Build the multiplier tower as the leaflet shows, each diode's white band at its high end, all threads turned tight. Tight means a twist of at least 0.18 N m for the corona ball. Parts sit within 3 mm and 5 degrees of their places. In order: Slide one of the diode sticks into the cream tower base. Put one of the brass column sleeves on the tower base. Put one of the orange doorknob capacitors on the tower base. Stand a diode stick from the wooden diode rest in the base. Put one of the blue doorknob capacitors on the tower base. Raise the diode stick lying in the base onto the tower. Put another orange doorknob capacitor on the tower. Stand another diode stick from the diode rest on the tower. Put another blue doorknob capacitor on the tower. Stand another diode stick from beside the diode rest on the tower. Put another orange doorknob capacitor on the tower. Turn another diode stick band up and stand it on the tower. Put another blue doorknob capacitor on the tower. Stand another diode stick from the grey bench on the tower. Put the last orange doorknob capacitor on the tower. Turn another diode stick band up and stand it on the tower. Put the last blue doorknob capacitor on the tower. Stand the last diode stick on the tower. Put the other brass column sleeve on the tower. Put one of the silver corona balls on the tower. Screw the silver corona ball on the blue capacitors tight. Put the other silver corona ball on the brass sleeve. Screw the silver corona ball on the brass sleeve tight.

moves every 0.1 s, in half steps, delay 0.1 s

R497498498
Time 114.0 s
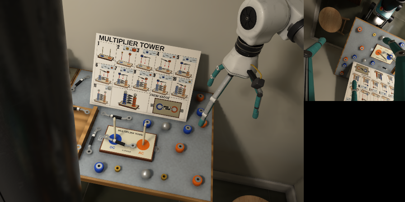C547 R563640380500600500404500529175t500404700i583548700m417548700e604582302

B503504503
B510515512
R493498503 B518529522
B524539529
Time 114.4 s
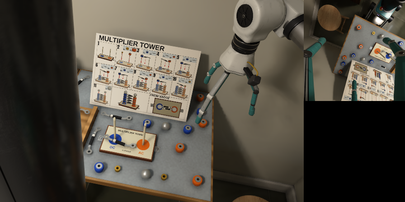C547 R559640385499600501404499526175t500404700i583548700m417548700e601582307

B526542531
B524538528
B517526520
B508510510
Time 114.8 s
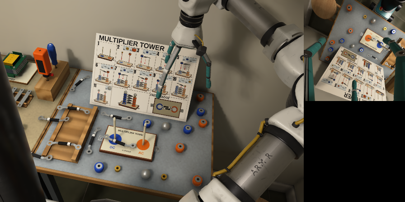C547 R529640408501600499402501518175t500404700i583548700m417548700e581581333

hold
hold
hold
hold
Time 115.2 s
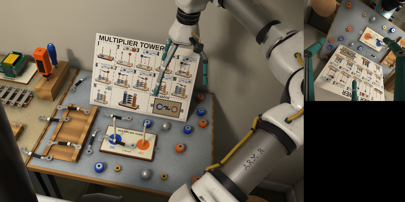C547 R531640408500600500401500517175t500404700i583548700m417548700e581582335

hold
hold
hold
hold
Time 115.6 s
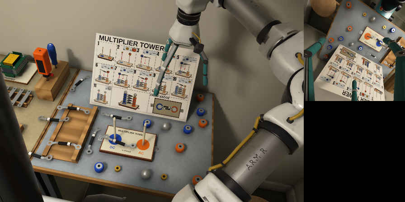C547 R530640409500600500401500517175t500404700i583548700m417548700e580582336

hold
hold
R492504494500496500500t500505500i496498500m504498500 B500500500
R481512492500492500500t500510500i491495500m509495500
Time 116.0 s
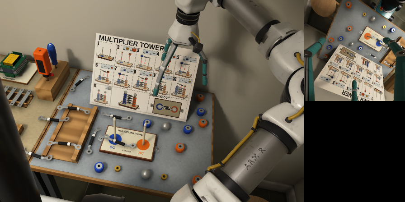C547 R530640409500600500401500517175t500404700i583548700m417548700e580582336

R464526485500482500500t500512500i490494500m510494500
R450538481500472500500t500511500i491495500m509495500
R438550474500458500500t500511500i491495500m509495500
R430556471500448500500t500511500i491495500m509495500
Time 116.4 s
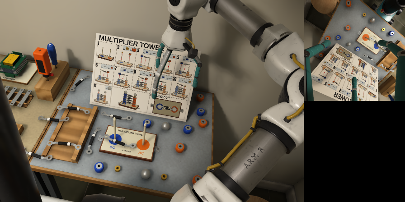C547 R525645407500600500400500506148t500420700i570540700m430540700e579583337

R428560470500440500500t500511500i491495500m509495500
R428560470502436501500t500511500i491494500m510494500
R428558470502432501500t500511500i491494500m510494500
R429558469502430501500t500511500i490494500m510494500
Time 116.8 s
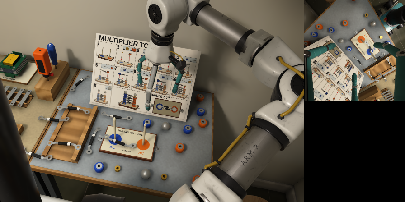C547 R513655402500600500404500474119t500435700i558533700m443533700e578586341

R431558470500430500500t500511500i490495500m510494500e488522528
R431558470500430500500t500511500i490495500m510494500
R433560471499430502500t500512500i490494500m510494500
R433562471499430502500t500512500i490494500m510494500
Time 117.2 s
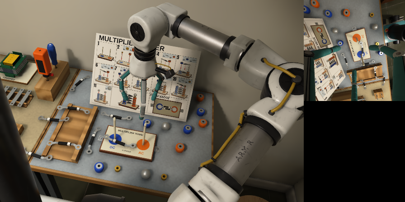C547 R503665398500600500421500439089t500451700i545526700m456525700e576590346

R436568473501434503500t500512500i490494500m510494500
R439576475502436501500t500512500i489494500m511494500
R445586477502442501500t500511500i489494500m511494500
R453592480500450500500t500506500i495497500m505497500e481542535
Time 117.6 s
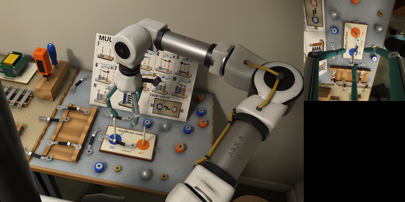C547 R493676394499600500449500414057t500467700i531518700m469518700e572595352

R462600484500466500500t500503500i495497500m504498500
R472604488t500505498i494496498m506496498
R481600492502492501500t500501500i497499500m502499500
R491592496t500499500
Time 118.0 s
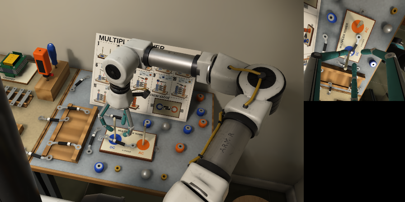C547 R487692392499600500465500406040t500474699i523513699m477513699e568601358

R495572497
R498550496t500499500
R497528498
hold
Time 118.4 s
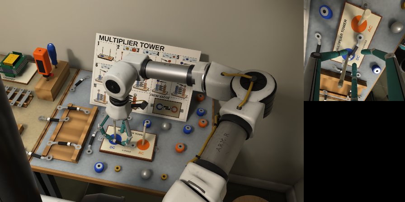C547 R486704391499600500466500406043t500472699i524515700m476514700e567608361

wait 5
R497496498
hold
hold
R497510498t500505500i495497500m505497500
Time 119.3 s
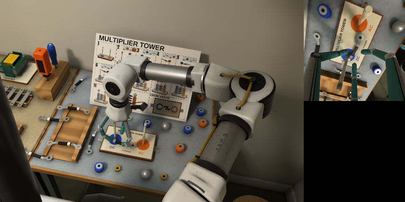C547 R486705391499600500466500406044t500472699i524515700m476514700e567609361

R497522498
R497532498t500505500i495497500m505497500
R497532498t500505500i495497500m505497500
R497528498i495497500m505497500
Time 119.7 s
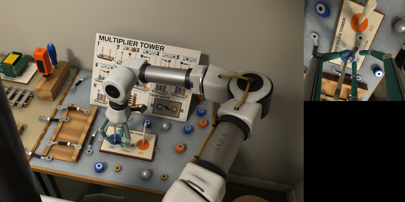C547 R486708391499600500466500406031t500478699i519511700m481511700e567610362

R497520498t500505500i495497500m505497500
Rt500504500i495497500m505497500
Rt500505500i495497500m505497500
Rt500505500i495497500m505497500
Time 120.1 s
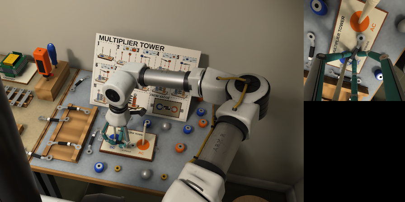C547 R486712391499600500466500406016t500484699i512507700m488507700e567612363

Rt500505500i495497500m505497500
R498500499500498500500t500499500i495496500m501499500
Ri494496499
R498500499i494495499m499500499
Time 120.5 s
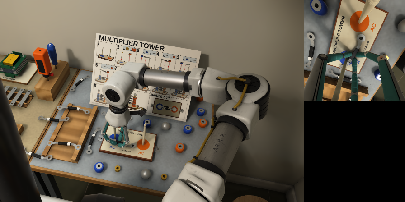C547 R486712391499600500467500406011t500485700i508505701m491506700e567613363

R498500499500500500500t500507498i495496497m507496497e505496496
Rt500512497i491493495m512493495
Rt500514495i487491493m515491494
Rt500513496m512492495
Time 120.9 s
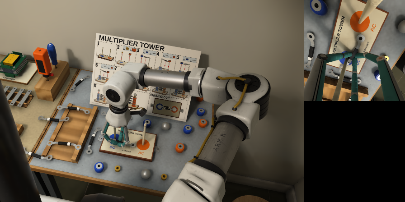C547 R486712391499600500467500406005t500486700i504504699m494504699e567612363

R497496498t500514495i485489492m513490494
R497486498t500517494i482487490m517488492
R497478493i481486490
R501480474504492498500
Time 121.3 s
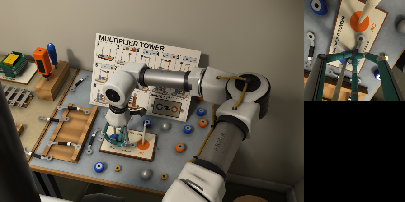C547 R486711391499600500467500406004t500486699i504504699m495504698e566612363

R507490454505482496500t500518494i482487491
R508502450506478495500
R506510456506480495500
R502514472
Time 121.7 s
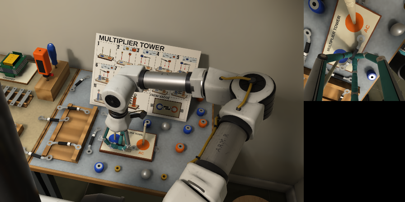C547 R487710385500600503475503403004t500487699i504504699m495504698e568610361

R499512484
R497508493i483486491
hold
hold
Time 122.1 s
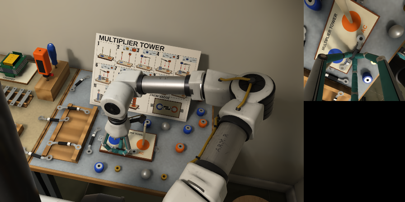C547 R488712383501600504479505402004t500487699i504504699m495504698e568610361

hold
R498500499t500509497i491493496m509494496
Rt500499500i499500500m500500501
Ri501500500m499500500
R498498499t500499500i502501500m499501500
R498486499t500499500i502501500m498501500
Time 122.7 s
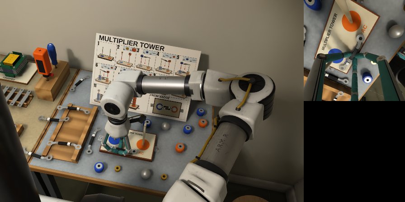C547 R488712383501600504479505402007t500484700i505505699m494505699e568610361

R498466499t500498500i503501500m498501500
R499428497t500492499i512506500m490505500
R507398493500502500500t500487499i516508500m485507500
R535386478497504501500t500487500i516508500m484508500e551446443
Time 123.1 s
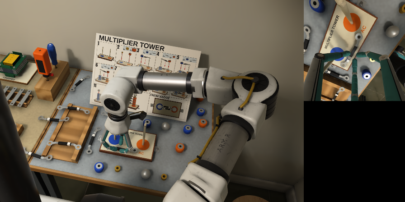C547 R488706383501600504479505402023t500478699i513509699m487509699e569608360

R569398460t500493501m490505501
R603442442497506501500t500499501
R625490430496506499500
R634530424494506501500
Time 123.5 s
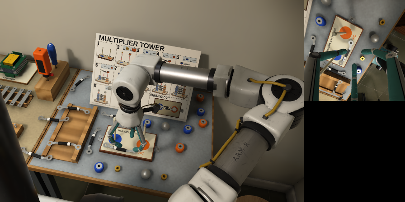C547 R499692377501600504476504403048t500469700i526515699m474515700e579601349

R635548423494506501500e611556363
R626558426e596562362
R610560435496504499500e581558371
R575556454e554546411
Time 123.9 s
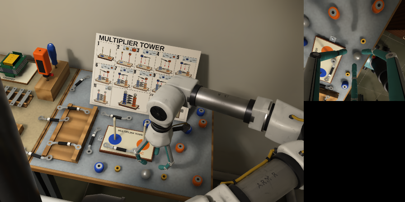C547 R521700365500600501473501404048t500469700i526515699m474515700e597609328

R544550472
R516534487498502499500
hold
hold
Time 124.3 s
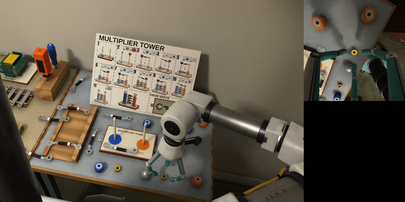C547 R529707360500600500472500404048t500469700i526515699m474515700e603615318

hold
R498498499
hold
R498500499t500504500i499499501m503498500
R498512499t500506500i497498501m505497500
R500524500501500498500t500506500i496498501m505497500
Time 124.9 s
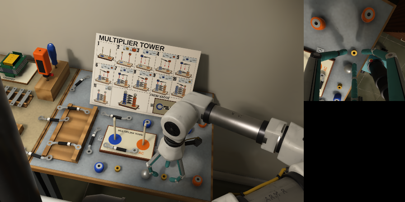C547 R529708360500600500471500404044t500472700i525515700m476514700e603615317

R500532500t500506500i495497500m505497500
R498532499t500506500i495497500m505497500
R498528499t500506500i495497500m505497500
R498520499t500506500i495497500m505497500
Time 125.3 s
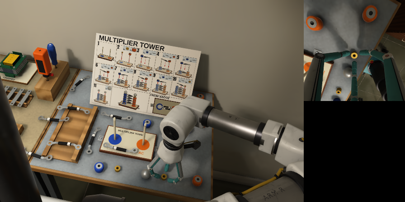C547 R529713360500600500471500404028t500480700i519511700m483510700e603617319

R498512499t500506500i495497500m505497500
Rt500506500i495497500m505497500
Rt500506500i495497500m505497500
Rt500502499i498498499m502499499
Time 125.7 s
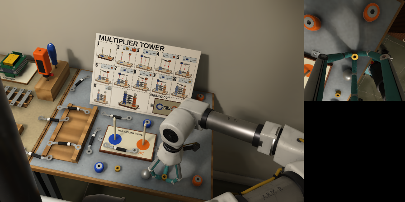C547 R529715361500600500471500404016t500487700i514508700m487507700e603618319

Rt500506498i493495497m507496497
Rt500510496i488493495m513493495
R497496498t500510496i487493495m513493495
R497486498t500508497i489494496m510494496
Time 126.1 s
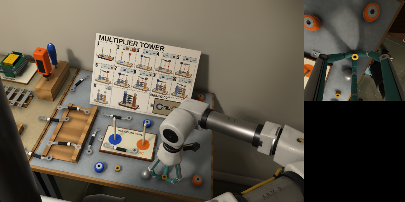C547 R529715360500600500471500404014t500488699i513508700m489507700e603618319

R494468501
R483440510500498500500i489493496
R468414522e488462518
R442400543500496500500e469444549
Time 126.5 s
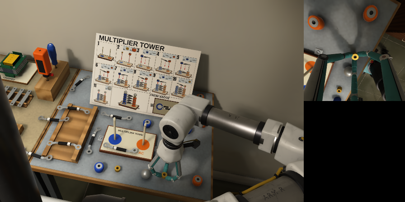C547 R528710361500600500472500404014t500488699i513508700m488507700e603617319

R421396560500494500500e447436578
R403404572500492500500e430434595
R393410579500492500500
R388416583500490500500
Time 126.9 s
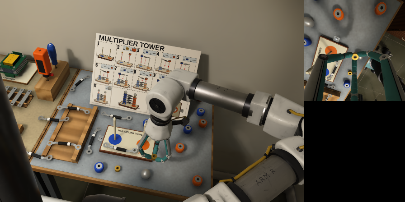C547 R516694371500600500475500403014t500488699i513508700m488507700e595607331

R385420584500490500500
R384420585500490500500
R386422582502492501500t500507498m511495496
R391430578502492501500
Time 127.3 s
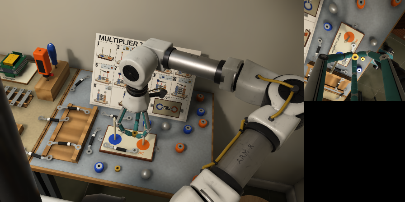C547 R498681385501600499480499402014t500488699i513508700m488507700e580598347

R401444570e410472557
R426474551502496501500
R455500530
R479514513
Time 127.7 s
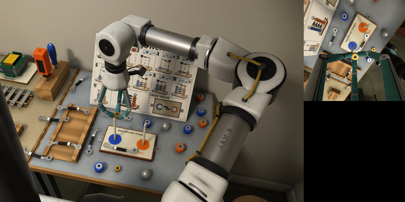C547 R484674396501600500483500401014t500488699i513508700m489507700e564593358

R492512504
hold
R497502498
hold
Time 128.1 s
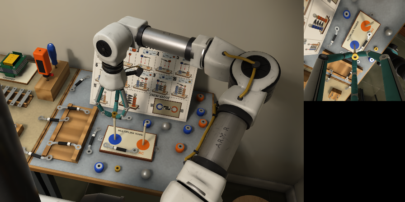C547 R482676397500600500483500401014t500488699i513508700m489507700e562594359

hold
hold
R498504499
R498510499
R498516499
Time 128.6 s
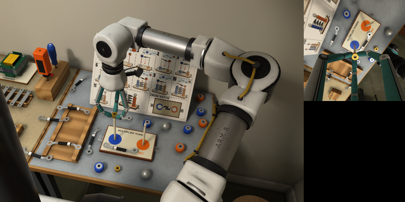C547 R482677397500600500483500401014t500488699i513508700m489507700e562594359

R498520499
R498528499
R497542498
R497568498i488494495
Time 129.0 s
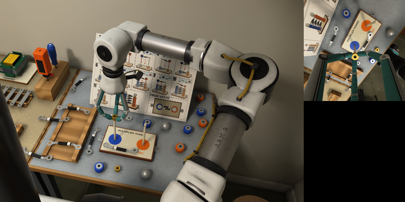C547 R482680397500600500483500401014t500488699i513508700m489507700e562596360

R498596499
R498620499
R498630499e493564524
R497614498e494554520
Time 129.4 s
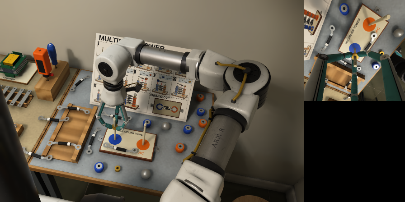C547 R482696397500600500483500401014t500488699i513508699m489507700e562603363

R497586498
R497554498
R499534497
hold
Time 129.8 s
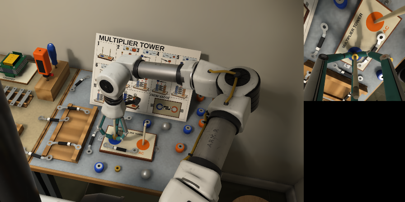C547 R482710397500600500483500401014t500488699i513508699m489507700e561610366

hold
hold
R497500498
hold
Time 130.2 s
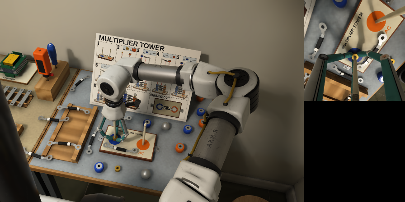C547 R482712397500600500483500401014t500488699i513508699m488507700e561611366

hold
Rt500505499i491495497m508496497
R498498499t500502499i497498499m503499499
Rt500499500i501500500m499500500
